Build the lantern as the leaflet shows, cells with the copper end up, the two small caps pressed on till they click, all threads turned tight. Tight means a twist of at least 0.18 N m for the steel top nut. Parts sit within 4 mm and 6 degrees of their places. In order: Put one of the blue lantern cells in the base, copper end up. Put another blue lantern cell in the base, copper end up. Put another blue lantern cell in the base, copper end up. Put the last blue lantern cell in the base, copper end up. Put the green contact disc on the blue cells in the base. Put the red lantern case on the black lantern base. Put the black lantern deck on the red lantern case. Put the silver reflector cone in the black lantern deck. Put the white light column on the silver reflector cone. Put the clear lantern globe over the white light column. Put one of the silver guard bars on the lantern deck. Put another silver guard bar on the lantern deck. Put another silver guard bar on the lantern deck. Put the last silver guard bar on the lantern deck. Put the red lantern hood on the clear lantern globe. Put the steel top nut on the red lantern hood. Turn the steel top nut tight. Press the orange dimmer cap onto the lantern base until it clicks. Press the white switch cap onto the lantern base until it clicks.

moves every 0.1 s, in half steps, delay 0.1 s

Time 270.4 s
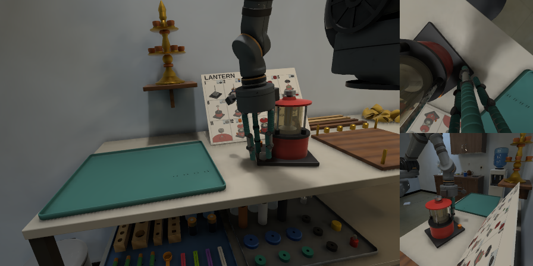C517 R539559389511599505488506401036e537435355

hold
R502488499
R499474498
R495450496498498501500
R488428494498496501524
R476412490498494504500
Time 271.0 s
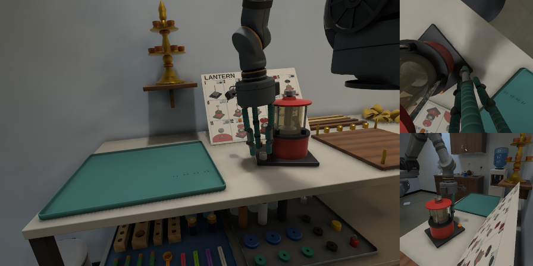C517 R538551388511599505489506401037e537428349

R461408483496492505500
R449410479494490509500
R442416477494488509500
R444424476494488509500
R448434478494490509500
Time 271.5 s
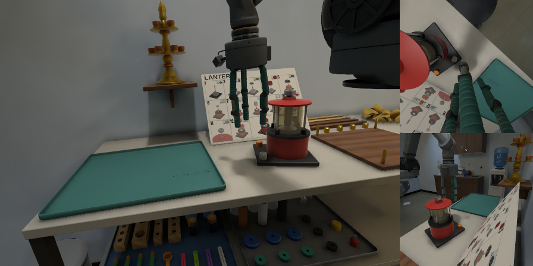C517 R527527383504600503498503400060e538418334

R463452485495492506500
R477472492496494505500
R489488495
hold
R500500500
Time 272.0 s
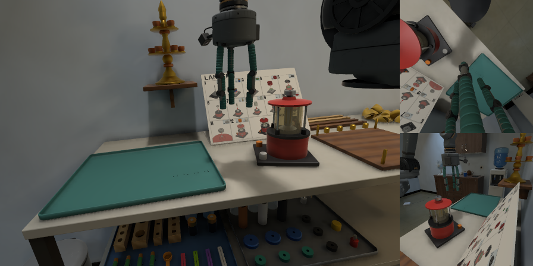C517 R520518380500600500503500400060e538417330

hold
hold
hold
hold
hold
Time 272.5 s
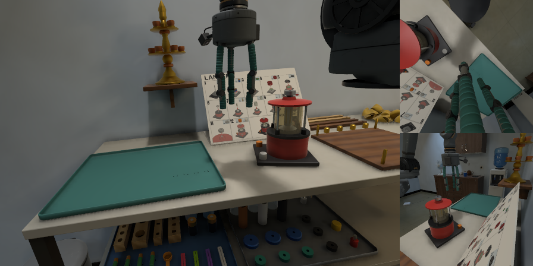C517 R520518380499600500503500400060e538417330

hold
hold
hold
hold
hold
